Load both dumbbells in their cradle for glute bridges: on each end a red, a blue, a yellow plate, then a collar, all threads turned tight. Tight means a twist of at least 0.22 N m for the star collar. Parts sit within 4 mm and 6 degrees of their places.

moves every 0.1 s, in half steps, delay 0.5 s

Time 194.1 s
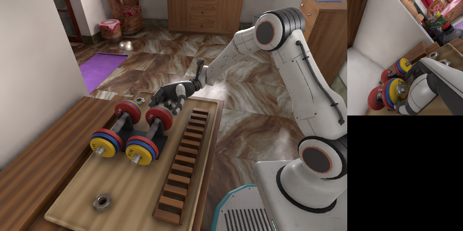C540 R484627407468518407406507534047t521519677i521613678m509562605r486557594l470556585e570545390

hold
Rt501512498i501488498m500500497r500501497l500500498
Rt500501500i500498500m500500501r499500500l500499500
Rt500499500i500501500r500500501
R499498496i499505501l500500501
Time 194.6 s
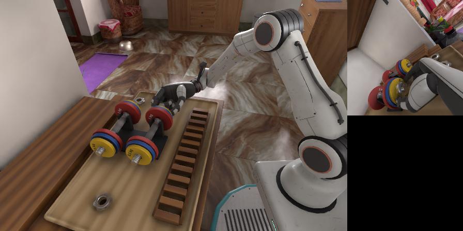C540 R485627407467517407406505534035t522527677i522604678m509562605r486557594l470556585e570546391

R499498493
R499498493
R499498493t500501500
hold
hold
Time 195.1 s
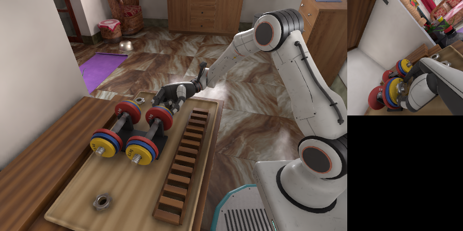C540 R485627407467517407406505534031t521530676i522602678m509562606r486557594l470555585e570546391

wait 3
Rt501499501i500494500
R499500493t501500500i500493500
Rt501508499i500492498m500500498r500500498l501500499
R499500493500502497500t502519496i502484495m500500496r500500496l501501496
R499500493499502493500t503531492i504474491m500499495r500500496
R499498493496502487500t504531491i504473491m500500495r500500496l501501496
R497498494494500479500t506530492i504472491m500500495r500500496l501501497
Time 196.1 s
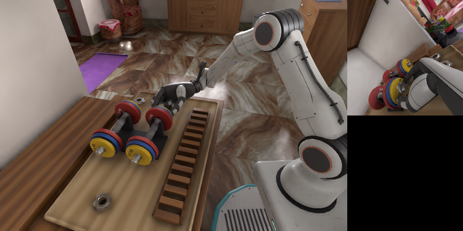C540 R484627406468517407406505534029t521530677i522599678m509562606r486557594l470555585e570545390

R499500496491500470500i503472491m500500496r500500496l501501497
R499500496490500468500m500500496r499501496l500501497
R500500494491500467500t509530492i502471491m500500496r499501496l500500497
R500502494490500466500m500500496r500501496l500501497
R500502494490500466500t510530492m500500496r500501496l500501497
